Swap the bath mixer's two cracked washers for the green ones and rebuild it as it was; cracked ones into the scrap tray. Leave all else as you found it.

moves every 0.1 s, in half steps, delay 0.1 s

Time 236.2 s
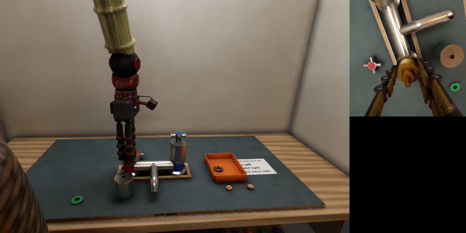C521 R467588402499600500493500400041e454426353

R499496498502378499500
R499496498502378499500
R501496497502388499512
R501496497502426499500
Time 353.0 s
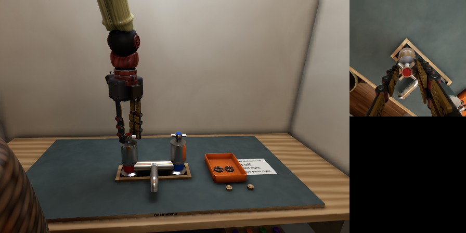C521 R467573402500600500563500578041e453415347

hold
hold
hold
hold
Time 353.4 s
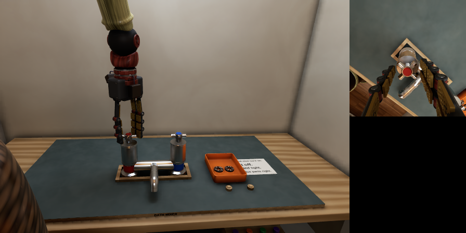C521 R467573402500600500563500578054e453415347

hold
R501472497
R501448497500500500526
R499426496
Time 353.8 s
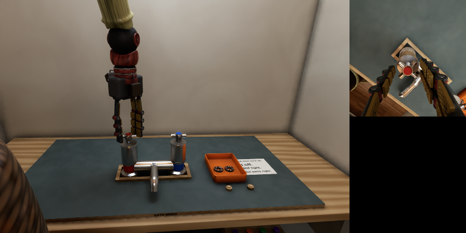C521 R467570402500600500563500578054e452415346

R497420488
R494416473
R491418461
R487428444
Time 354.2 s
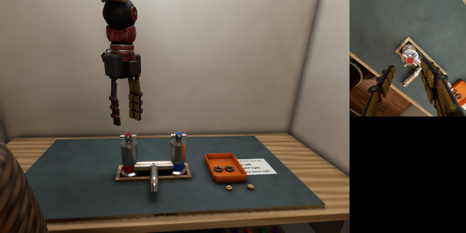C521 R466555399500600500563500578058e450404338

R484438436500500500500
R485456438
R488470453
R494486473
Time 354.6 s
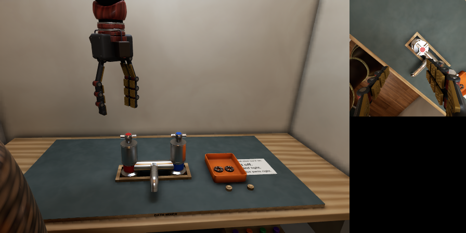C521 R463544387500600501563499578080e447393325

hold
R502498499
hold
hold
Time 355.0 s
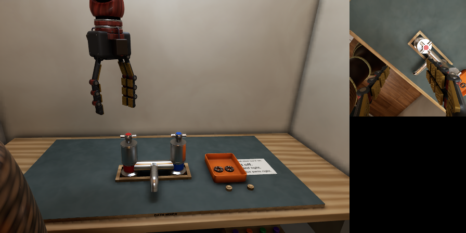C521 R463543386500600500563500578080e446391323

hold
hold
hold
hold
